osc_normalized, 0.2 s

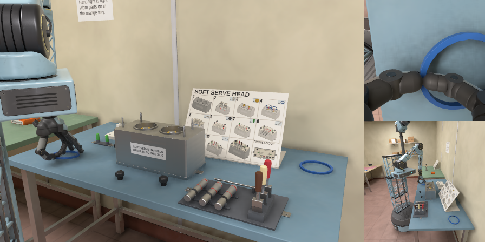R 88 436 22, 0 0 -100, 79 62 0, 0, tips 0 -14 157, 30 109 169, 0 8 159, -30 108 170. Base. Camera 147 -847 486, 36 90 -26, 93 -38 -3

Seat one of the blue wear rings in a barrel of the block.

[0.132, -0.035, 0.138, 0.004, -0.005, 0.000, 1.00, 0.000, 0.006, -0.004, 0.000, -0.023, 0.011, 0.000, 0.000, 0.000, 0.000, -0.017, 0.010, 0.000, 0.000, 0.000]
